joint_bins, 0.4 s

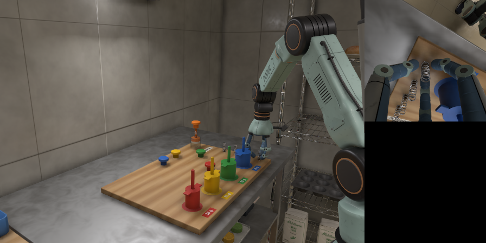R joints 39 23 100 10 48 -139, 367 -309 45, 0 1 -100, -6 100 1, 25, tips 0 -21 147, 18 10 147, -18 10 147. Torso joints 160. Base. Camera -92 721 477, 62 -74 -26, -76 -64 0

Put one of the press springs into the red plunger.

128 128 128 128 128 128 27 128 132 128 124 126 128 132 126 128 128 128 128 128
